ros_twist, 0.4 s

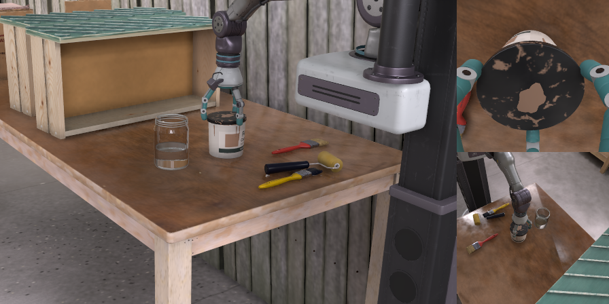R 556 -19 102, 1 0 -100, 100 -4 1, 97, tips 0 -56 124, 47 27 125, -48 28 124. Camera -637 923 524, 74 -59 -32, -62 -79 3

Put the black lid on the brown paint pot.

twist: {linear: {x: -0.003, y: -0.002, z: 0.022}, angular: {x: 0.00, y: 0.00, z: 0.00}}
gripper: {position: 0.100}
thumb: {thumb_x: 0.000, thumb_y: -0.006, thumb_z: 0.000}
index: {index_x: 0.002, index_y: -0.001, index_z: 0.000}
middle: {middle_x: -0.001, middle_y: 0.001, middle_z: -0.001}
